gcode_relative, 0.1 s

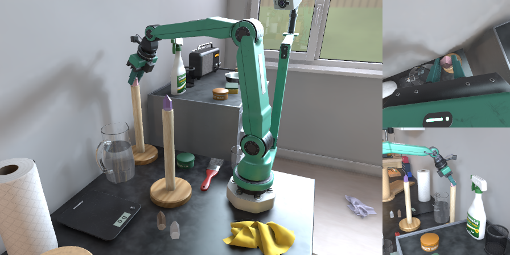R 512 -85 1101, 53 -9 -84, -16 -99 0, 26. Camera -115 823 1398, 35 -84 -42, -92 -39 0

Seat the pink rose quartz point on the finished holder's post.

G91 G1 X0.0 Y0.0 Z0.0 A0.0 B0.0 C0.0 S52.3
